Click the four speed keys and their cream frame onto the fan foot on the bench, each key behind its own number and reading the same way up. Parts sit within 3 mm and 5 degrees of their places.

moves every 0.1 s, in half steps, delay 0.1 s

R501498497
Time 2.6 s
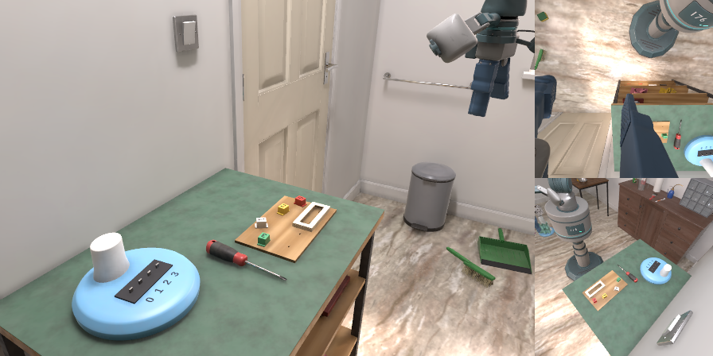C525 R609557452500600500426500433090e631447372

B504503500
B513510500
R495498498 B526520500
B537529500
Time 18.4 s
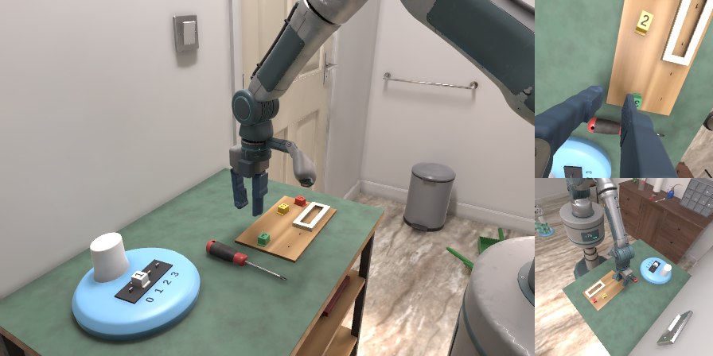C525 R495619457499600500582501443032e543489406

R592510601500510500500
R591510599502510499500
R588508596502510499500
R574508582502508499500
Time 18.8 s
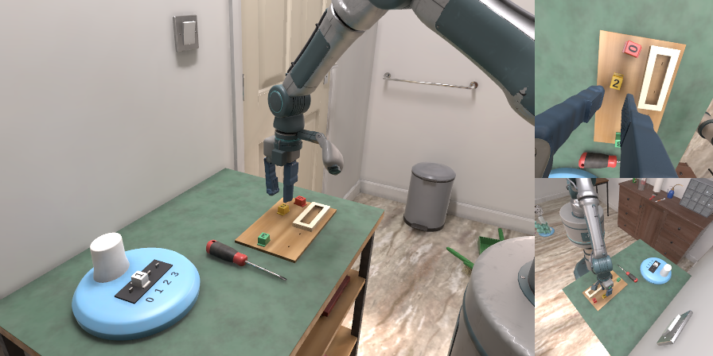C525 R514621478500600499578500438032e553493419

R559508564502506499500
R535506538504504499500
R519504519
hold
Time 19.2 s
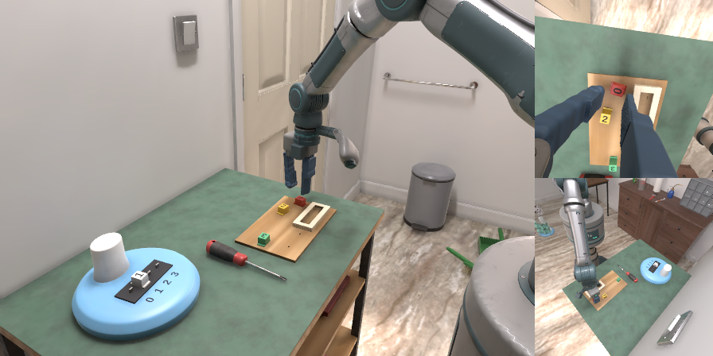C525 R525623490500600500576500435032e560498426

hold
R499498498
hold
hold
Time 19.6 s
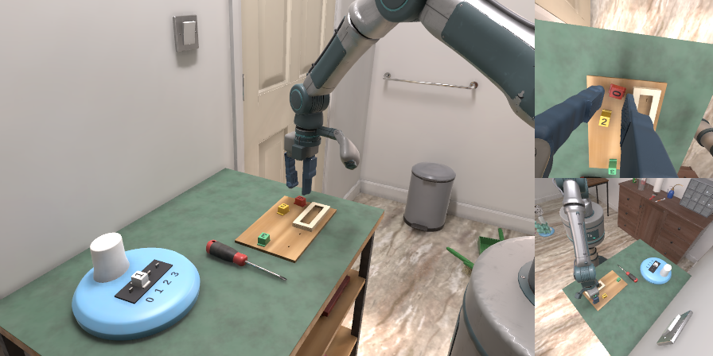C525 R525624491500600500576500435032e560498426

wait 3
R499496496
R498496494
hold
R499498496
hold
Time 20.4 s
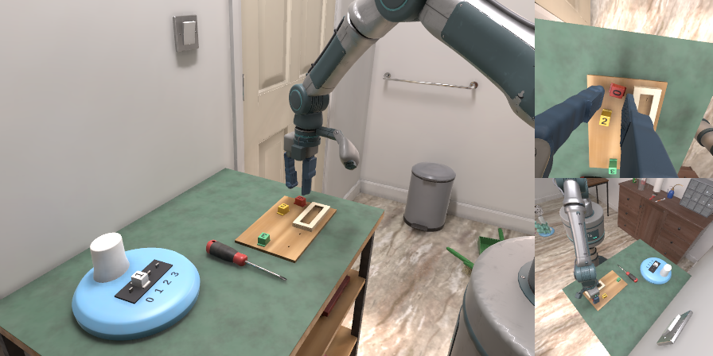C525 R525624491500600500576500435032e560498426

hold
R503504501500502500500
R505512502
R505522502500502500500
R503526501
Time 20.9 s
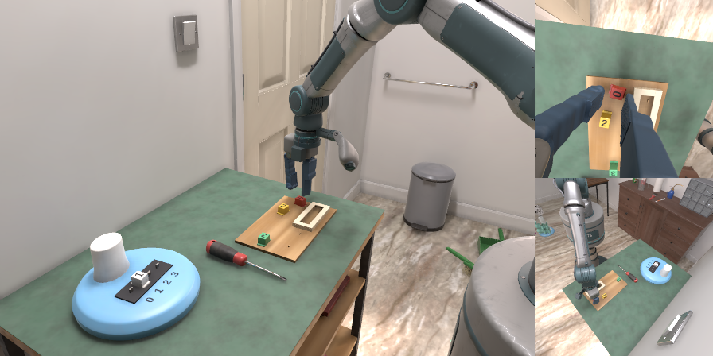C525 R525625491500600500575500434032e560499427

R502526499
R500520500
R500514500
R499512498
